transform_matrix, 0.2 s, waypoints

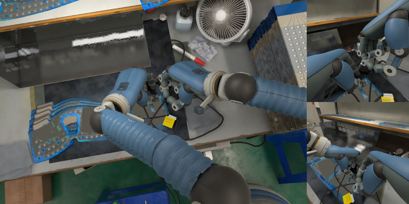R 725 397 106, -22 37 -90, 95 30 -10, 0, tips 30 62 177, 34 86 179, 11 72 101, -19 70 89. L 777 450 41, -2 -38 -92, -97 23 -8, 4, tips 25 -53 198, 29 -97 200, 11 -70 120, -18 -65 106. Camera 495 495 1066, 23 -4 -97, -18 -98 0
right matrix: -0.236 0.947 -0.217 0.725 0.880 0.303 0.367 0.397 0.413 -0.104 -0.905 0.106; gripper: 0.000; thumb: 0.030 0.062 0.177; index: 0.034 0.086 0.179; middle: 0.011 0.072 0.101; ring: -0.019 0.070 0.089
left matrix: -0.246 -0.969 -0.021 0.777 -0.893 0.235 -0.385 0.450 0.378 -0.075 -0.923 0.041; gripper: 0.004; thumb: 0.025 -0.053 0.198; index: 0.029 -0.097 0.200; middle: 0.011 -0.070 0.120; ring: -0.018 -0.065 0.106

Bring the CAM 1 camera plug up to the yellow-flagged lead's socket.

right matrix: -0.236 0.947 -0.216 0.726 0.880 0.302 0.367 0.397 0.413 -0.104 -0.905 0.106; thumb: 0.031 0.071 0.173; index: 0.035 0.077 0.174; middle: 0.011 0.072 0.100
left matrix: -0.254 -0.965 -0.071 0.779 -0.907 0.263 -0.328 0.449 0.335 -0.019 -0.942 0.036; gripper: 0.009; thumb: 0.024 -0.048 0.199; middle: 0.011 -0.071 0.119; ring: -0.018 -0.065 0.107
